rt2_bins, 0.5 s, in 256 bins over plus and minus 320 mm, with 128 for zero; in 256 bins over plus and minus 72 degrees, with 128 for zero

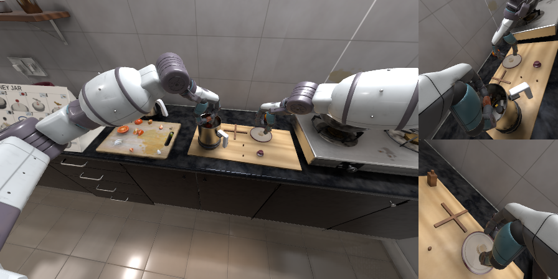R 784 -164 75, -1 0 -100, 94 35 0, 46, tips 21 25 153, 34 91 154, 9 91 155. L 679 100 163, 0 0 -100, -81 58 0, 10, tips 24 -36 133, 26 -77 135, 9 -55 84. Base. Head 10 47. Camera 213 13 547, 67 12 -73, 17 -99 0

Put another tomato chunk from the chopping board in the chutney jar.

0 128 128 128 128 128 128 155 128 128 128 128 128 128 128 128 128 129 132 131 128 128 129 230 128 129 128 128 127 128 128 128 128 128 128 128 128 128
